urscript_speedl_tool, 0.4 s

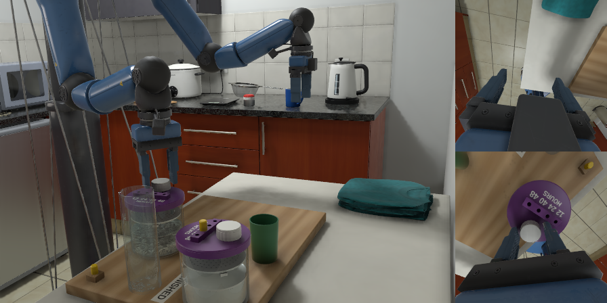R -157 287 901, 0 100 0, -91 0 -41, 49. L 221 177 1353, 0 100 0, -44 0 -90, 94. Base. Camera 456, -1 25 97, 100 4 0

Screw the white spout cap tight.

speedl(in_tool([0.001, 0.000, 0.000, 0.00, 0.00, -0.19]), a=5) # right
rq_move(230) # right
speedl(in_tool([0.000, 0.000, 0.000, 0.00, 0.00, 0.00]), a=5) # left
rq_move(0) # left
set_base([0.000, 0.000, 0.000])
